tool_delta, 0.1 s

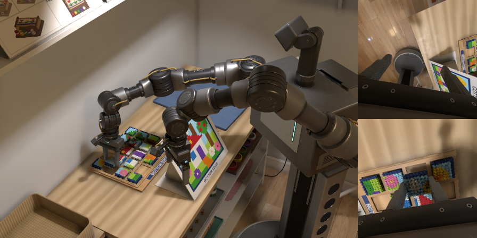R -336 1262 1338, -8 99 -15, -88 0 48, 49. L -36 994 998, 0 100 0, -45 0 89, 110. Base. Camera 1330, -2 61 79, 100 3 0

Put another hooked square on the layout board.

R509501507499501499490 L500500500 B500500500
